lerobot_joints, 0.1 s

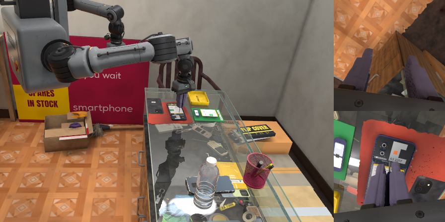R joints 109 34 -119 84 -73 17 47, 563 -265 1032, 0 0 -100, -100 -1 0, 9. L joints 107 46 -106 107 -84 10 60, 472 251 1061, 0 0 -100, 100 0 0, 50. Torso joints 461. Base. Camera -260 -1246 1723, 52 69 -50, 82 -56 9
{"right_j1.pos": 108.7, "right_j2.pos": 34.2, "right_j3.pos": -119.3, "right_j4.pos": 83.8, "right_j5.pos": -73.4, "right_j6.pos": 17.1, "right_j7.pos": 47.5, "right_grip.pos": 10, "left_j1.pos": 107.3, "left_j2.pos": 45.9, "left_j3.pos": -105.5, "left_j4.pos": 107.2, "left_j5.pos": -83.8, "left_j6.pos": 10.5, "left_j7.pos": 60.3, "left_grip.pos": 53, "t1.pos": 461.0, "forward.pos": 0.0, "left.pos": 0.0, "turn_left.pos": 0.0}

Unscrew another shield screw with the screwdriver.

{"right_j1.pos": 108.1, "right_j2.pos": 33.6, "right_j3.pos": -118.9, "right_j4.pos": 81.8, "right_j5.pos": -73.8, "right_j6.pos": 17.4, "right_j7.pos": 74.1, "right_grip.pos": 0, "left_j1.pos": 107.2, "left_j2.pos": 45.9, "left_j3.pos": -105.6, "left_j4.pos": 107.1, "left_j5.pos": -83.8, "left_j6.pos": 10.5, "left_j7.pos": 60.3, "left_grip.pos": 53, "t1.pos": 461.3, "forward.pos": -0.1, "left.pos": 0.0, "turn_left.pos": 0.0}
